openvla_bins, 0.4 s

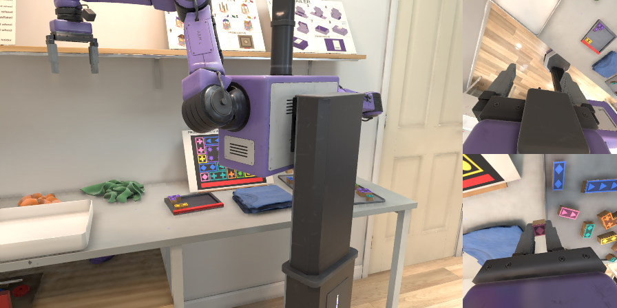R 266 63 1542, 0 97 24, 95 -7 30, 24. L -429 -235 919, 0 97 23, 72 -16 67, 94. Base. Camera 526, 0 -97 -23

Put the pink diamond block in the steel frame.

100 140 76 129 125 125 48 128 128 128 128 128 128 255 128 128 128
